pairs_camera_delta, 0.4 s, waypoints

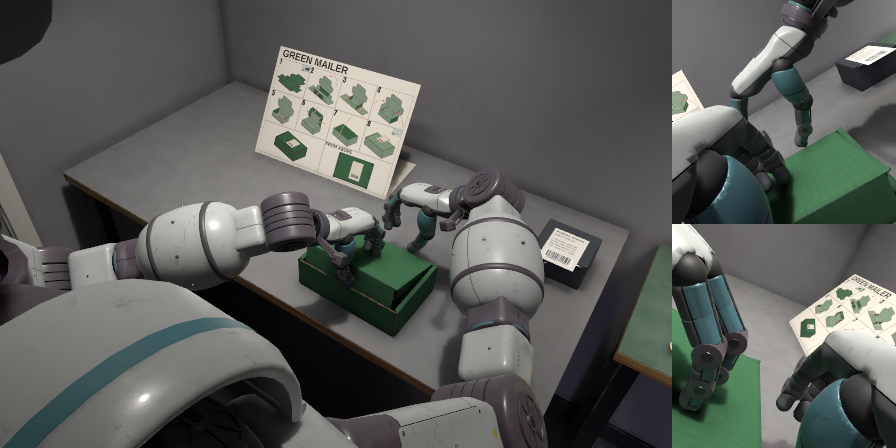R 143 21 1190, -26 65 71, -55 -71 44, 49, tips 20 24 153, 30 94 155, 6 94 154. L 50 75 1107, 19 66 72, -60 66 -45, 65, tips 22 -14 153, 30 -99 155, 6 -100 154. Base. Camera 900, 2 -75 -66

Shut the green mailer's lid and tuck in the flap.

R: position x=-4 y=+8 z=+5 rotation rx=+0.2 ry=-0.3 rz=+0.9 grip=+7 thumb thumb_x=+9 thumb_y=-7 thumb_z=+1 | L: position x=-3 y=+7 z=+0 rotation rx=-5.1 ry=-2.4 rz=+2.5 grip=+27 thumb thumb_x=-2 thumb_y=+14 thumb_z=+0 index index_x=+0 index_y=-16 index_z=+0 middle middle_x=+0 middle_y=-21 middle_z=+0 | base forward=+0 left=+0 turn_left=+0.0
